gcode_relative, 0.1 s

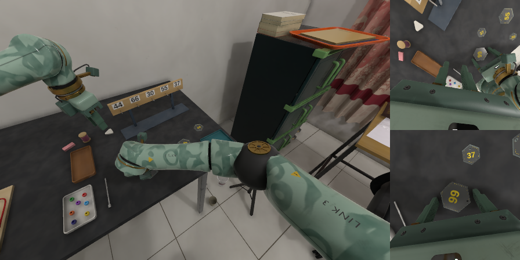R 448 225 17, 35 17 -92, 46 -89 0, 82. L 488 360 201, 9 -5 -99, -39 -92 1, 30. Camera 185 10 525, 69 9 -71, 13 -99 0

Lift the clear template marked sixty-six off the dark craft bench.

G4 P0
